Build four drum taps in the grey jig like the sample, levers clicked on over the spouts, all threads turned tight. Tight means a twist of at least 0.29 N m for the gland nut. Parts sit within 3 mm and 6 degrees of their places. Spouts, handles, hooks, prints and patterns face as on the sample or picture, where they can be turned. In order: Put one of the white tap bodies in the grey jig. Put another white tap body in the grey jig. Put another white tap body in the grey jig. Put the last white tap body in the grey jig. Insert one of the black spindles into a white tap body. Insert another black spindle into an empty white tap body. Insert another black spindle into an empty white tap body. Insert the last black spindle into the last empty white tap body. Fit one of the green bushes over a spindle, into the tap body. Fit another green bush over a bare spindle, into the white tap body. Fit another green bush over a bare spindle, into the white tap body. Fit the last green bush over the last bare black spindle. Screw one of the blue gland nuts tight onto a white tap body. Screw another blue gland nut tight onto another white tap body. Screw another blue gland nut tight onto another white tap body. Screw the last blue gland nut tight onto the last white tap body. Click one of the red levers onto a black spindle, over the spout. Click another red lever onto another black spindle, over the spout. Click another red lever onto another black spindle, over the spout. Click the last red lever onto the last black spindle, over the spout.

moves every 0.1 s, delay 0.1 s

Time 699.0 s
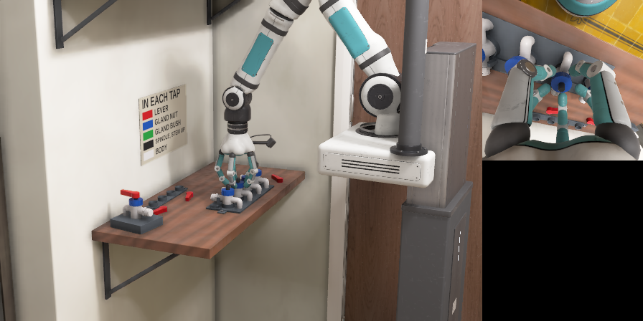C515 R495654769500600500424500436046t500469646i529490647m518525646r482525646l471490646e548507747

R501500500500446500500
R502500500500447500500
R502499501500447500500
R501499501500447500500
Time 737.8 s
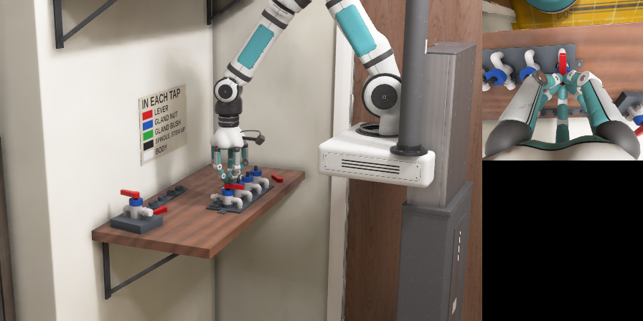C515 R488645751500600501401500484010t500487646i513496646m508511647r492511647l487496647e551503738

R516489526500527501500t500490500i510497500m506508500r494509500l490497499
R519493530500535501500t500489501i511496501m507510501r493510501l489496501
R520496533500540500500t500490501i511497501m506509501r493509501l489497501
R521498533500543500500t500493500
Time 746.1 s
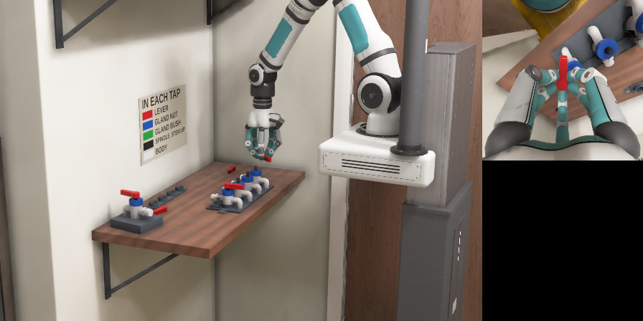C515 R513643806500600500405500532021t500479646i519496647m510513646r489515646l484494646e562504759

R491504491500467500500
R494504493500475500500
R496504495500482501500
R498503498500489501500
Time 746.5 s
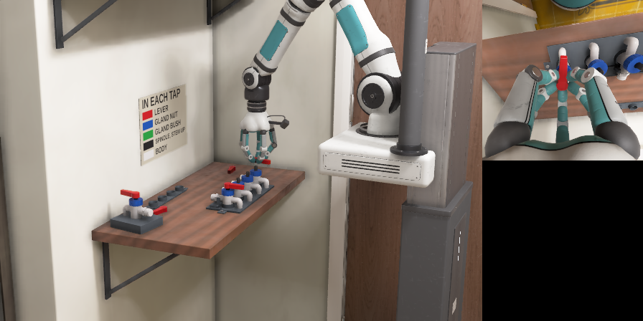C515 R509645803500600501401501488021t500479646i519496647m510513646r489515646l484494646e559505758

R500502499500495500500i486498493r505491494l511506493
hold
hold
hold
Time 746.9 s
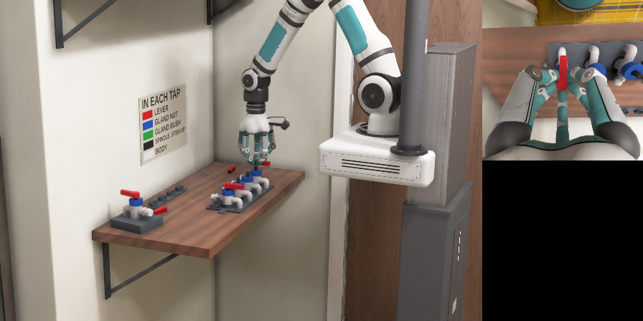C515 R509646802500600500402500480021t500479646i519495647m510513646r489514645l484494646e558505759

hold
hold
R502500500500497499500
R502502500500495498500
R502503500
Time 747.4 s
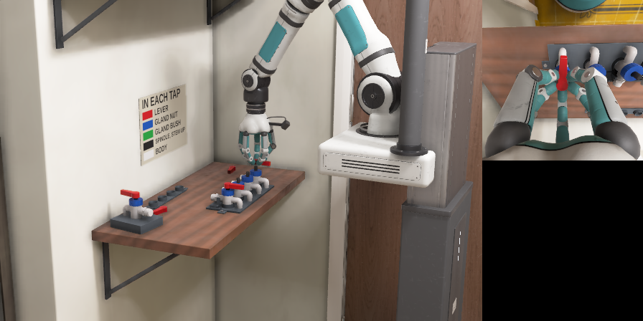C515 R509646802501600500403501478021t500479646i519495646m510513646r489514645l484494646e558505759

R501504500
R501504500
R501504500t500509496i486497494r505492496
R501503500
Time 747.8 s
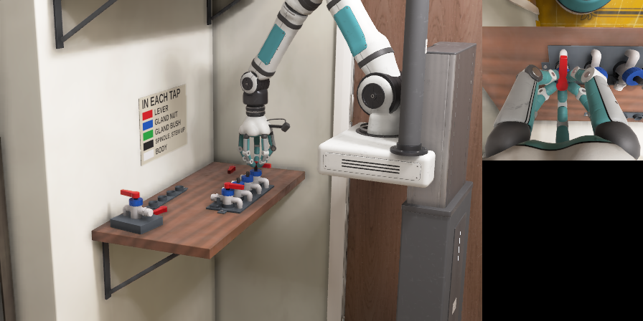C515 R509648802502600501403502476021t500479646i519495646m510513646r489514645l484494646e557506760

R501502500
hold
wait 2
R501500500t500505498i493499497m496496498r502496498l506504497
Rt500501500i499500500m500499500r500499500l501500500
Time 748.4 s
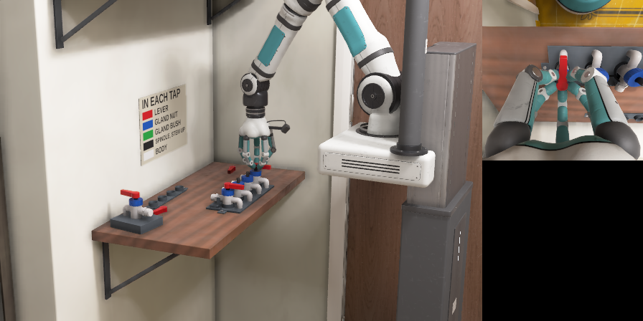C515 R509649802502600501403502476021t500479647i519495647m510513646r489515646l484494646e556507760

R501500500t500499500i501500500m500501500r500501500l499500500
Rr500501500
Rt500499499i500499499m500501499r499501499l499500499
Rt500499499i501499499m501501499l499500499
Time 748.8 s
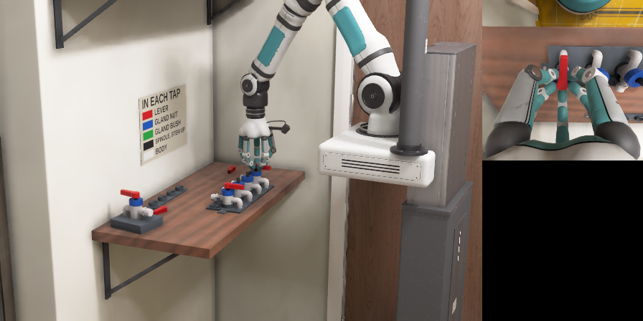C515 R509649802502600501403502476024t500477647i521496647m511514646r488516646l482494647e556507760

R501498500t500495500i505497500m503505500r497504500l495499500
R501496500t500491500i508495500m506509500r495507501l490497500
R501492500m506508501
R501491500t500497500i503498500
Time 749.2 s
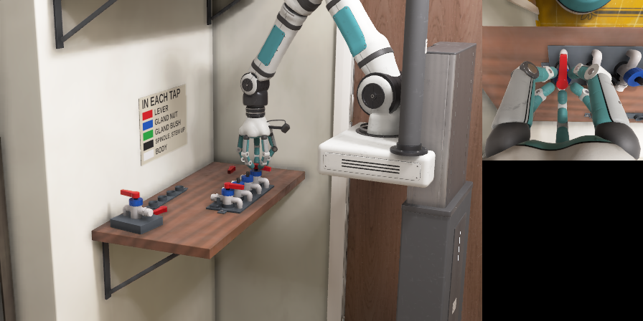C515 R509648802502600501403502476036t500471647i526492647m514519646r485520646l477492646e556507760

R501492500t500501500
R501493500
Rt500502500m500501500r500501500
hold
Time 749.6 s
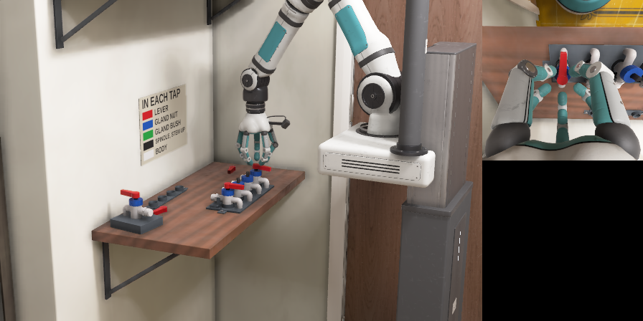C515 R509645802502600501403502476042t500470646i528491647m517523647r483523647l472491646e558505759

hold
R502499499500502500500t500501500i498500500m499499500r501499500l501501500
R503499499500504500500t500505500i495501500m497496500r503496500l504502500
Rt500508500i492502500m495493500r505493500l507503500
R501499500500502500500t500510500i490503500m494491500r506491500l510503500
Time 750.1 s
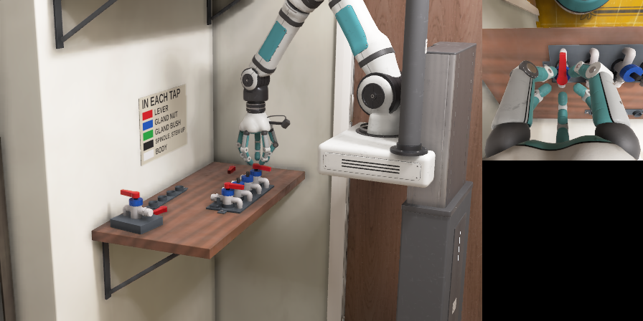C515 R509645802502600501402502479039t500472647i526491647m516522647r484522647l473491646e558505758

R501500500500501501500t500511500i489504500m493490500r507490500l511503500
Rt500505500i495502500m497495500r503495500l510503500
Rt500505500i494502500m497495500r504495500l505502500
R501499500500500501500i498501499m499499499r501498499
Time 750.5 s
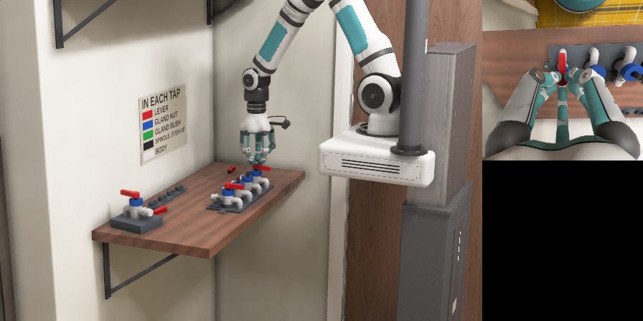C515 R510645802501600500402501481016t500484647i516495647m510513647r490513647l484495647e559505758

Rt500506497i491503495m494493495r506493495l506502496
R501500500t500501500i498501500m498498500r501499500l502500500
Rt500504498i494502497m496495497r504495497l506502497
R501501500t500504498i494502497m496495497r504495497l506502497
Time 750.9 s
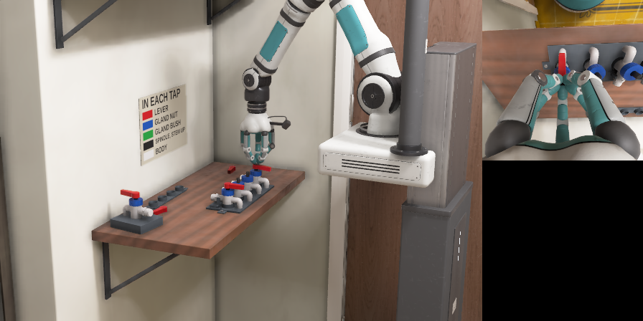C515 R509645802501600500402501481008t500488645i511496645m507510645r493509645l488496645e559505758

R501501500t500500501i500500501m500500501r500501501l500500501
R501502500t500501500i497501499m498498499r502498499l502501499
R501502500
R501502500t500499500i501500500m500501500r500501500l500500501
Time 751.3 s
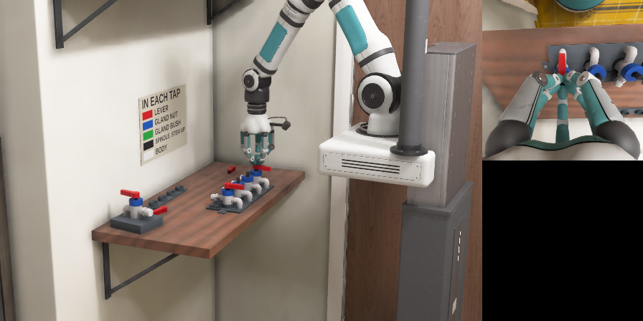C515 R509646802501600500402501481008t500488647i512496646m507510647r493510646l488496646e558505759

Rt500499501i501500501l500500501
hold
hold
Rm500499500l499500500
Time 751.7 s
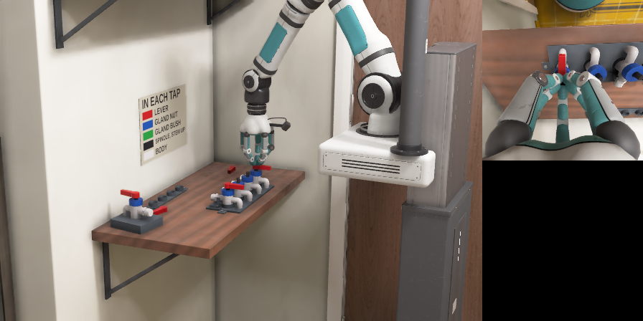C515 R509646802500600501402501481009t500487647i512496647m507511647r493510646l489496646e558505759

hold
R502503500t500500499
R502505500
R501507499r499500501l499500501
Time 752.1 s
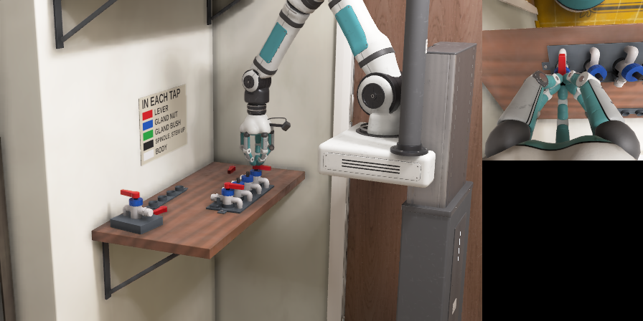C515 R509647802500600501402501481009t500487647i512496647m508511647r493510646l488496646e558505759

R501509499
R501510500
R502511500i501500500
R502512500
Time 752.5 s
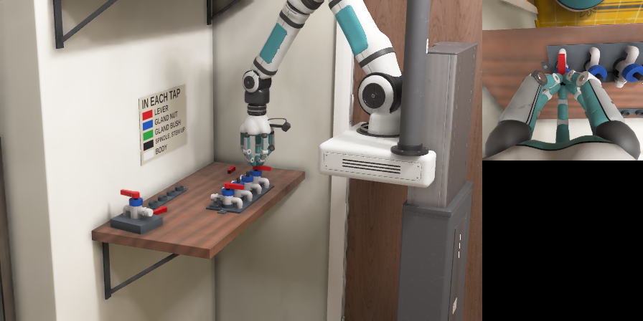C515 R509647802500600501402500481009t500487646i512496647m508510647r493510646l489496646e558506759

R502511500l498500502
R502508500t500500501r498501502
R502505499t500501499i497501498m497497497r500498499l502501499
R502501499t500505498i492503496m494493495r504493496l507503496
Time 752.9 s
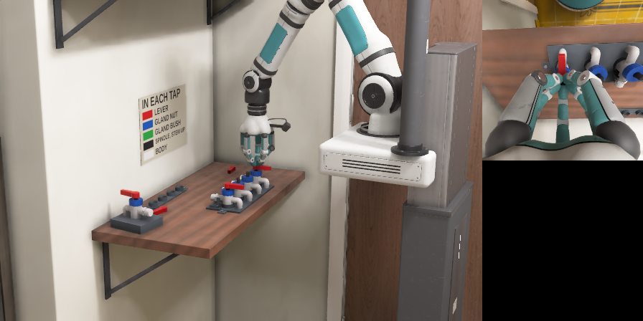C515 R509647802500600501402500481009t500487646i512496646m508510647r494510646l489496646e558506759

R502498499t500507496i489504494m492490493r506491494l510504494
R501495500t500504498i494502497m495493496r504494497l506502497
R501494500t500498501i502499502m501502501r498502501l498499501
Rm501502501
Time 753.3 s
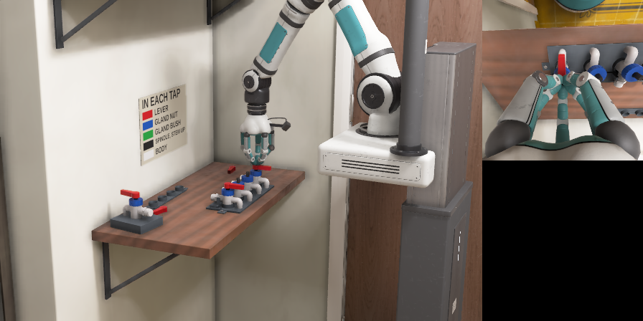C515 R509646802501600500402501481005t500489645i510497645m506508646r494508645l491497645e558505759

Rt500499501l498500501
R501499500
hold
R501498501t500499500i502500500m501501500r499501500l498500500
R498494508500504501500t500495500i505499500m503504500r497504500l495498500
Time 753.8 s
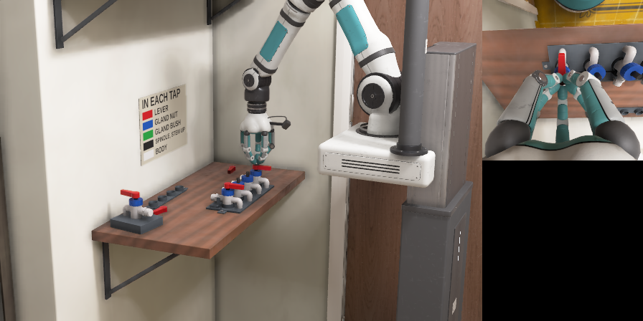C515 R509645802501600500402501481010t500487647i512496647m508510647r492510646l488496647e559505758

R495489517500508501500t500492500i508498500m505507500r495507500l492497500
R491490527500514500500t500490500i511497500m506509500r494509500l490497500
R488493536500520500500t500489500i512496500m507510500r493510501l489496500
R485496542500525500500t500490500i510496500m506508500r494508501l490497500
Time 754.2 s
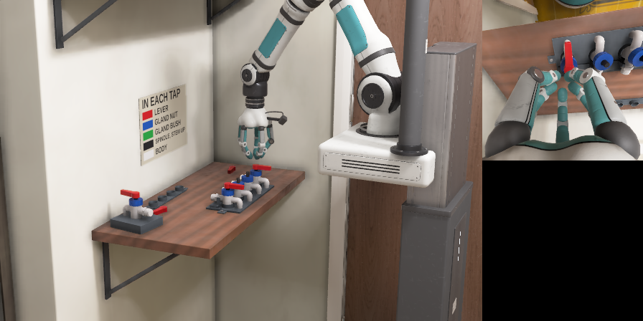C515 R507642809500600500400500492024t500479647i518494647m512516646r488516646l481494647e559506760

R484497546500529500500
R484499547500532500500t500497500r498503500
R484501547501533501500
R484505546501533501500i501500500
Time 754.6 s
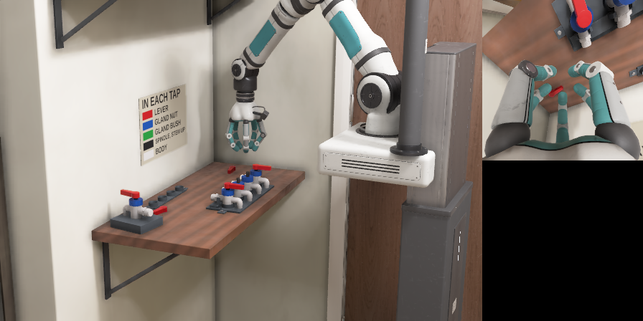C515 R500641828501600500406501534043t500470647i528491647m517524646r483524647l472491647e553514771

R485509544501533500500
R487517539500531500500
R489523533501528501500
R492526524501523501500
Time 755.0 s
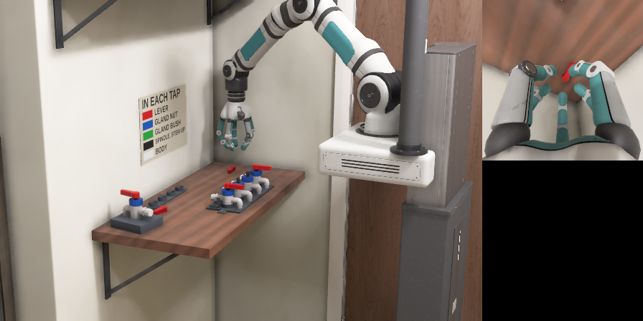C515 R493646847501600500433501574044t500470647i529491647m517524646r483524647l471491647e548527782

R495526516501519501500
R497522508501513500500
R499516503501508500500
R500509501500504501500
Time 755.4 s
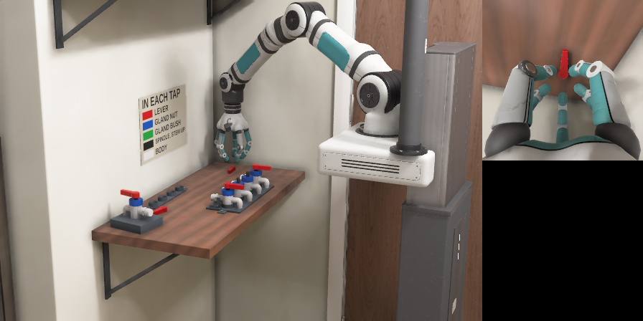C515 R490657855501600500457500590044t500470647i529491647m517524646r483524647l471491647e544538789

R501504500500502501500
R501501500
hold
hold
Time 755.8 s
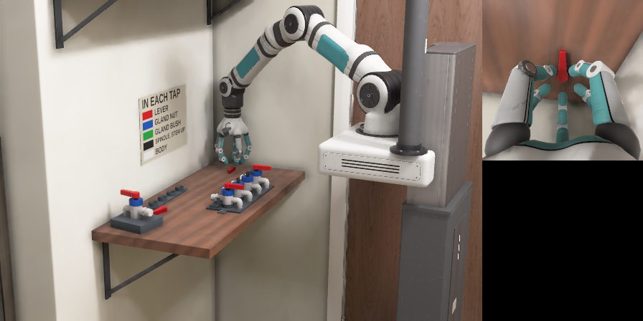C515 R490660856500600500461500592044t500470647i529491647m517524646r483524647l471491647e543540790

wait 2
R500502499
R500507499
R501510499
R501510499
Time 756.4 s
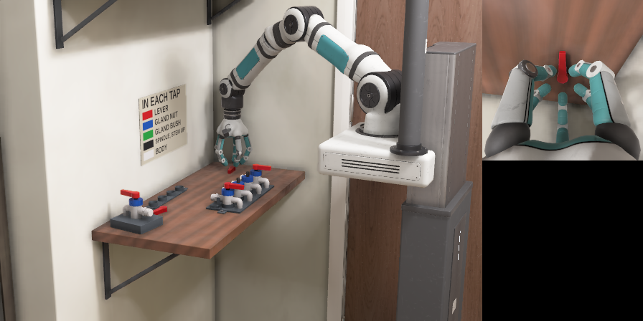C515 R490661856500600500461500592044t500470647i529491647m517524646r483524647l471491647e543541790

R501507499
R501505500
hold
hold
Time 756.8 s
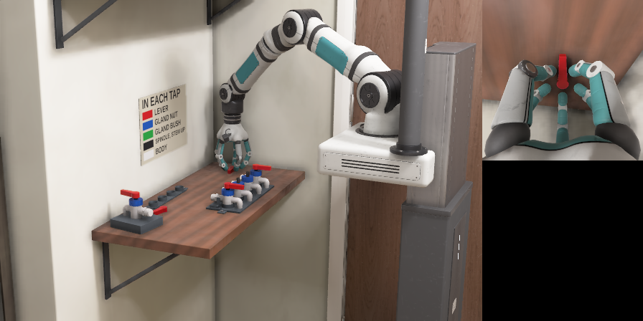C515 R490665856500600500461500592044t500470647i529491647m517524646r483524647l471491647e542543791

hold
R500499499t500504500i497501500m498497500r502497500l503501500
R500500499t500506500i495502500m497496500r503496500l505501500
Rr503496500
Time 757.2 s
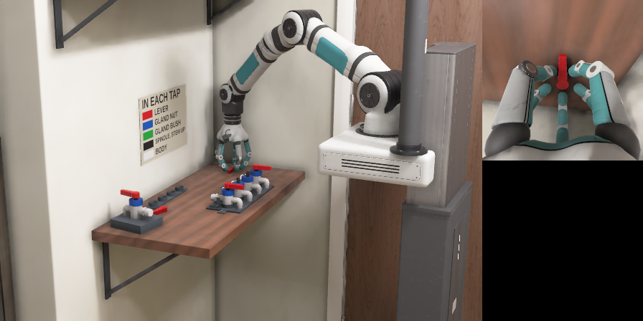C515 R490665856500600500461500592041t500472647i528491647m517523647r483523647l472491647e542543791

Rt500506500i495502500m497496500r503495500l505502500
Rt500506500i495502500m497496500r503495500l505502500
Rt500506500i495501500m497496500r503495500l505502500
Rt500500499i500499500m497496500r504495500l505502500
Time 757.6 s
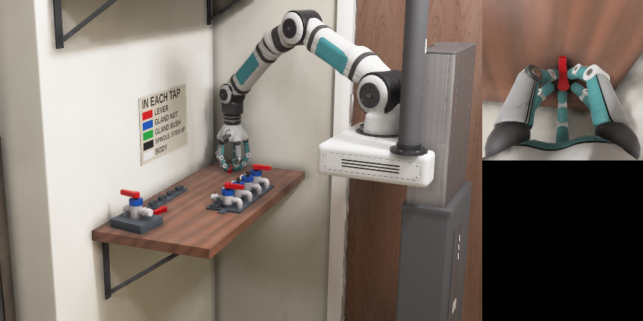C515 R490666856500600500461500592028t500479647i523494647m513518647r487518647l478493647e542543791

Rm497496500r502497499l505502500
Rt500499499m497496500r501499499l505502500
Rm499500500l506502500
Rl506502500
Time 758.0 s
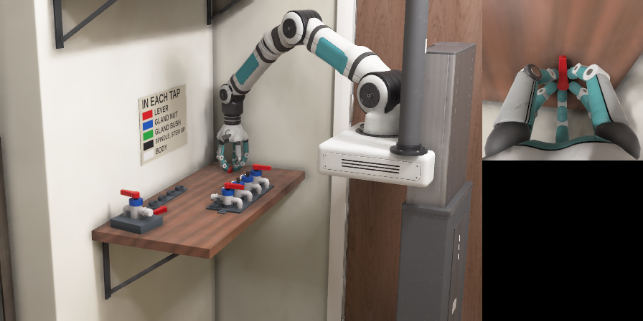C515 R490665856500600500461500592025t500477647i524493647m511515647r488516647l483495647e542543791

Rt500502499i496501498m497496498r503497498l503501498
R501499499t500506497i491503496m494492495r506493496l507502495
R501496499t500508496i487504494m491488493r508489494l511503492
R501484497500496500500t500507497i489503495m492491494r506492495
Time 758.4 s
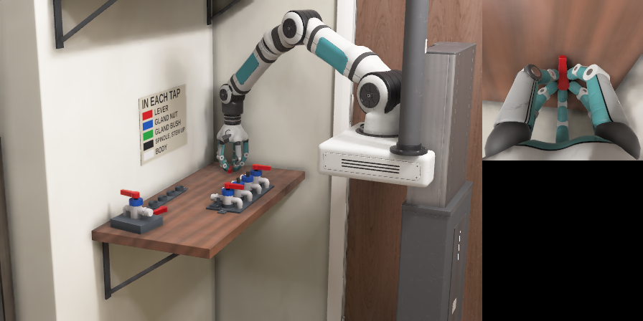C515 R490665855500600500461500592022t500478646i522493646m511514647r489514646l485495647e542543791

R501473494500491500500t500505498i492501497m493493496r504495497l508504496
R502465488500486500500
R504463481500482500500i492500497l507505496
R506465471500478500500m492494495
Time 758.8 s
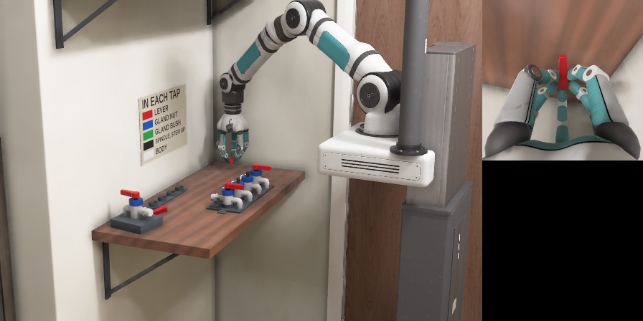C515 R490654852500600500447499585021t500479646i522494646m512513647r489513646l486495646e544536787

R507471462500475499500
R508480455500473499500
R509488451500472500500t500506497i490500495m491492494r506494496l509505494
R510494449499471500500t500507497i489501495m490491493r507493495l510505494
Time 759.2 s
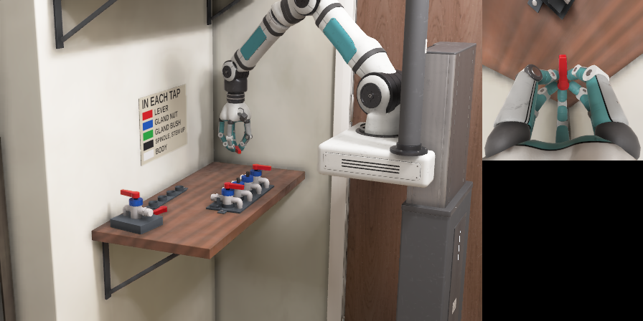C515 R493643835500600501419499559021t500479646i522494646m511513647r489513646l486495646e549521776

R510497448499470499500i488501495r507492495
R509499448499471499500i488500495l510506494
R509499448500472500500
R510500449500474500500t500506497i490499496m491492494r506494496l509505495
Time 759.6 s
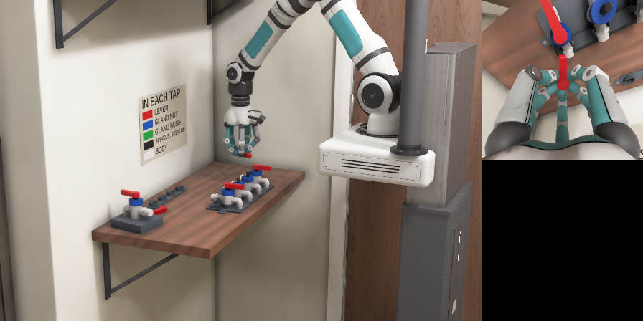C515 R497642813500600501402500519021t500479646i521494646m511513647r490513646l486495646e553511765

R510501451499476500500t500505498i492498497m492494495r505495497l507505496
R508503457499480500500
R507505464499484500500
R506506474499489500500
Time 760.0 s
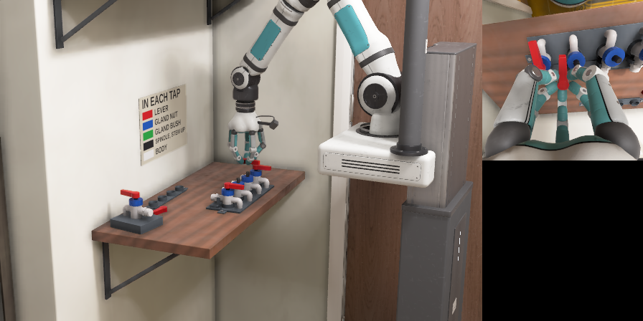C515 R501643793500600501401500485021t500479646i521493646m511513647r489514646l485495646e556505755

R504505483500493500500
R503503491500496500500
R502502496499498500500
hold
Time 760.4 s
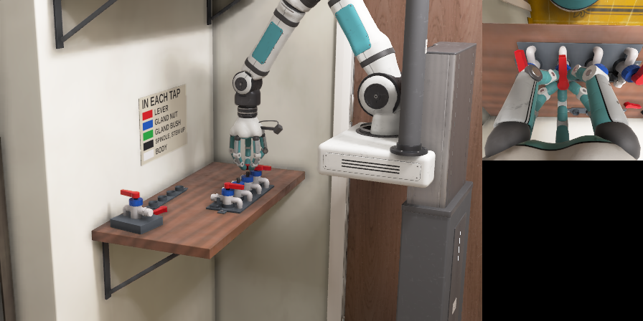C515 R502646786500600501403500475021t500479646i521493646m511513647r489513646l485495646e556504752

hold
R501499500
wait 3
R502502501500501500500
R502505501500502500500i492497496m491495495r505494496l507505496
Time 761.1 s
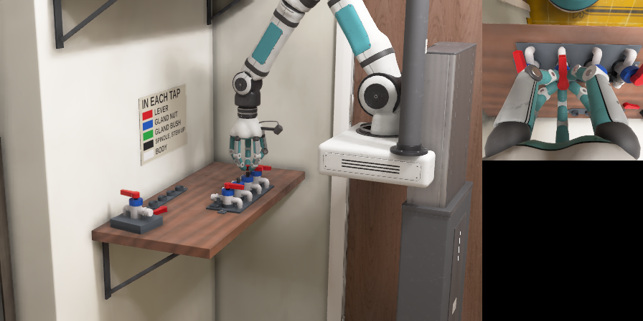C515 R502646786500600500403500475021t500479646i521493646m511513647r489513646l485495646e556504752

R502505501500502500500
R501504501
R501503501
R501502500
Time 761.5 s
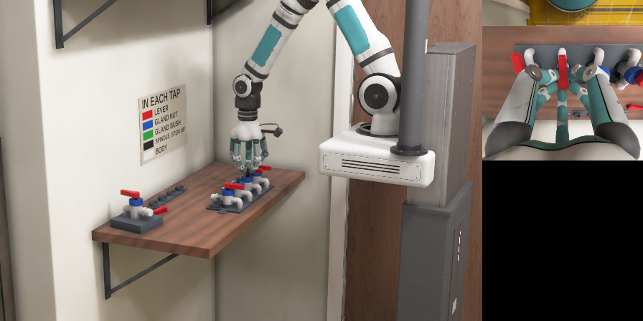C515 R502648786500600500403500477021t500479646i522493646m511514646r489513646l485495647e555505753

hold
hold
hold
R501500500t500503498i496499499m496497498r502497498l503502498
Rt500501500i499500500m500499500r500499500l501500500
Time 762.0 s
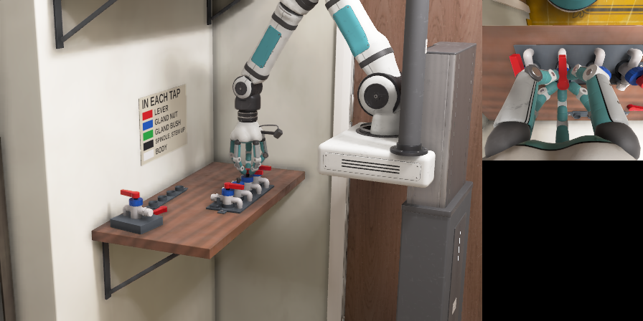C515 R502649786500600500403500477021t500479646i522493646m511514646r489513646l485495647e554505753

R501500500t500499500i501500500m500501500r500501500l499500500
Rm500501500r500501500
Rt500499500i501499500r500501500l499500500
Rt500499500m500501500r499501500l499500500
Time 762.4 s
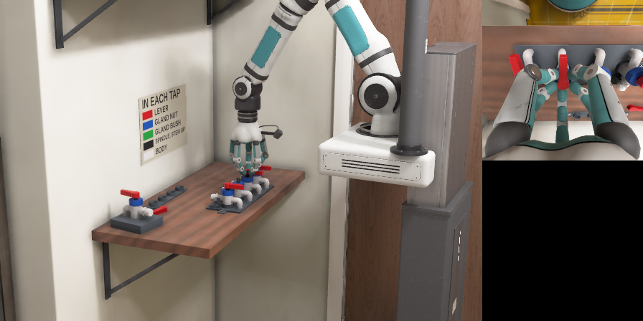C515 R502649786500600500403500477024t500477646i523494646m512515647r488514646l484494647e554505753

R502498501t500495500i505497500m503505500r497504500l495499500
R502496501t500491500i509496500m506509500r495508500l490497500
R501493500m505508500l489497500
R501491500t500497500i504499500r497506500l492498500
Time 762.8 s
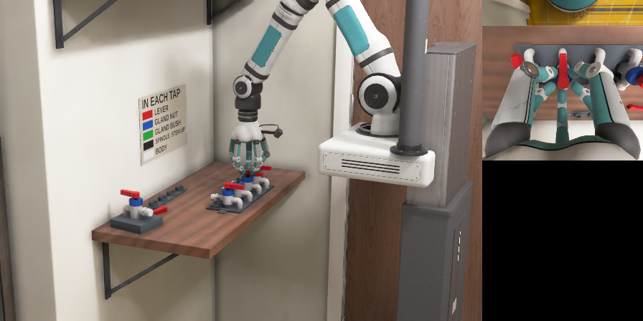C515 R502648786500600500403500477036t500471647i529491646m515520647r485519646l478492647e555505753

R501491500t500501500i500500501
R501493500i497501500
R501496500i497501500r499501501
Ri497501500
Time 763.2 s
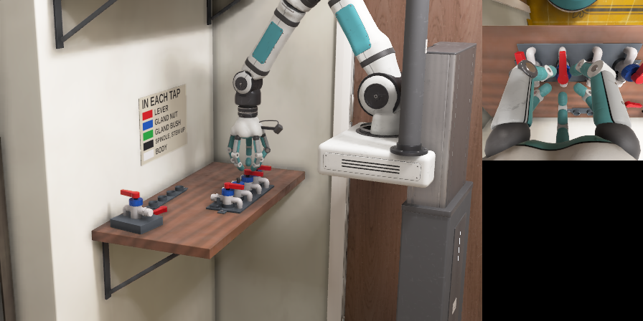C515 R502645786500600500403500477042t500470647i530490647m517523647r483523646l472491647e556504752

hold
hold
R502499499500499500500t500502500i498500500m498498500r501498500l502501500
R503499497500498500500t500505500i495501500m496495500r504495500l505502500
Rt500508500i492502500m495493500r505493500l509503500
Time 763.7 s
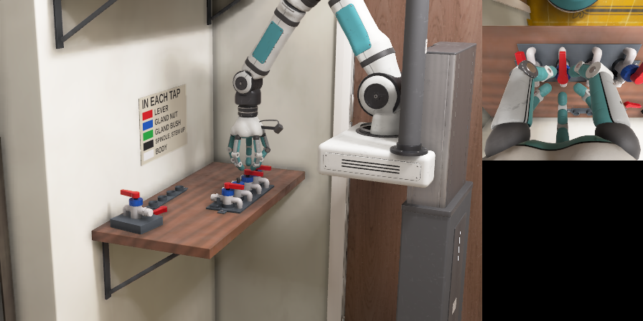C515 R502645786500600500403500476041t500471647i527491647m517523647r483523647l473491647e557503751

Rt500510500i490503500m494491500r507491500l511503500
Rt500511500i489504500m493490500r507490500l512504500
R501500500t500506500i494502499m496495499r504495499l506502499
Rt500505500i494502499m496495499r504495499l505502499
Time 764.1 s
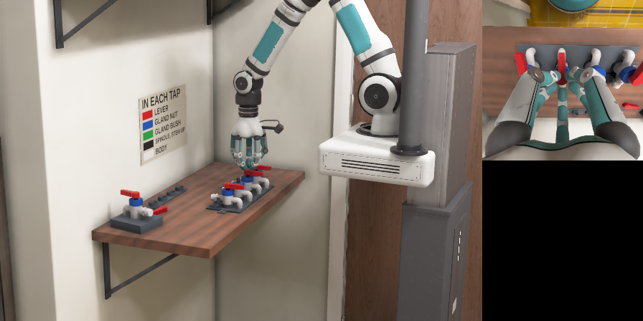C515 R503645785500600500403500476018t500483647i517494647m510513648r490514648l484495648e557503751

Rt500503498i495502497m496495497r504495497l506502497
Rt500509495i487504493m492488492r509488492l514504492
R501500500t500502500i499501500m500499500r500499500l501500500
Rt500504498i494502497m496495496r504494496l506502496
